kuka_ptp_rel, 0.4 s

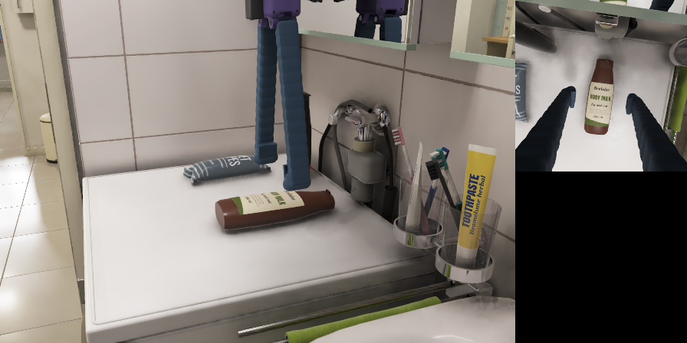R joints 54 41 90 -1 48 36, 478 -629 108, 0 -3 -100, -100 -1 0, 125. Torso joints 202. Camera -309 -314 404, 89 -31 -34, -33 -94 -1

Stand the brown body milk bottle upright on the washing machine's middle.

PTP_REL {A1 0.19, A2 2.09, A3 0.04, A4 -0.04, A5 -2.12, A6 -0.12}
